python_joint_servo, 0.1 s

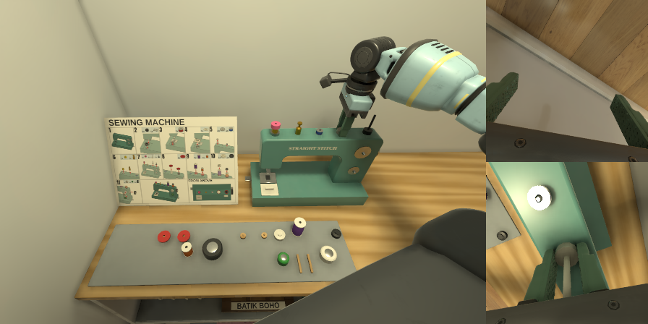R joints 107 62 -82 73 88 -95 131, 531 -504 1028, 1 1 -100, 86 -50 1, 25. L joints 3 8 0 33 2 -15 90, 46 355 372, 3 12 -99, -100 1 -3, 110. Torso joints 466. Base. Head -22 43. Camera 152 -31 1389, 68 -27 -68, -38 -93 0
right.servo_j([1.872, 1.091, -1.429, 1.281, 1.531, -1.665, 2.287])
right.gripper.move(0.025)
left.servo_j([0.051, 0.131, -0.004, 0.568, 0.029, -0.263, 1.579])
left.gripper.move(0.110)
torso.move(0.466)
base.move(0.000, 0.000, 0.000)
head.move(-0.385, 0.751)

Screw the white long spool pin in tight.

right.servo_j([1.873, 1.092, -1.428, 1.288, 1.527, -1.670, 2.323])
right.gripper.move(0.016)
left.servo_j([0.051, 0.132, -0.005, 0.565, 0.031, -0.261, 1.578])
